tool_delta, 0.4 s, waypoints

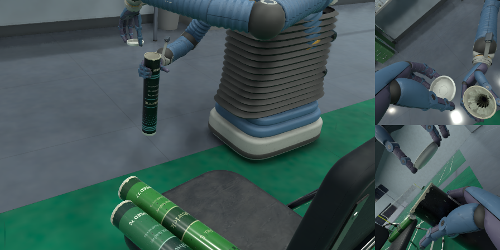R -82 579 1436, 38 -6 -92, -92 4 -38, 58, tips 10 7 145, 22 84 141, 7 77 142, -9 81 137. L -169 465 1442, 18 98 -1, 58 -12 -81, 75, tips 19 -26 148, 24 -107 143, 6 -124 142, -11 -98 138. Camera 1080, 3 50 86, 100 -7 0

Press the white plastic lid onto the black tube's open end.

R500500500500500500485t501522501i500481498m499497499r500495499 L496499500497508502497t500498500i500503501r500500500
